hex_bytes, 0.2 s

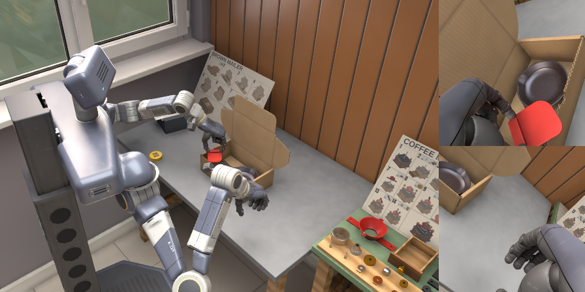R 95 994 967, 0 100 0, 70 0 71, 35, tips 15 22 124, 21 71 126, 4 72 126, -13 72 121, -27 75 109. L -9 1047 1334, 0 100 0, -100 0 -4, 23, tips 15 -20 124, 15 -71 126, 7 -45 62, -10 -43 56, -22 -42 51. Base. Camera 1175, 0 61 79, 100 -1 0

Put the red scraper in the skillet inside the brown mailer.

7FB800802800800800A448008008008008008008008008008008008008008008008776D57FE802804635EC4800800800800800800800800800800800800800800800800800800
